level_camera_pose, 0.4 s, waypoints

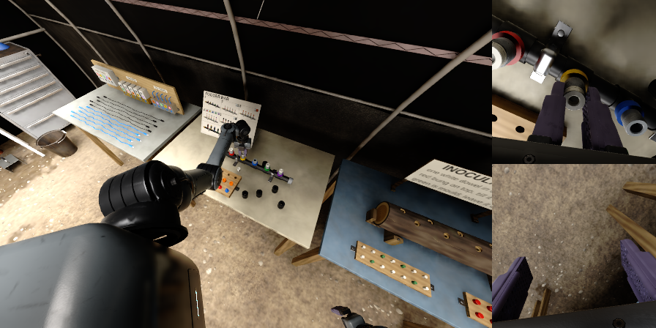R 343 794 -140, 0 100 0, -29 0 96, 94. L -19 798 641, 0 100 0, 99 0 -14, 22. Base. Head 73 55. Camera 1719, 0 82 58, 100 0 0
R586698215500600500471500596094 L495699410500600500599500486022 B500500500 E500500

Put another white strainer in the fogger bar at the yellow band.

L495700410500600500599500486035
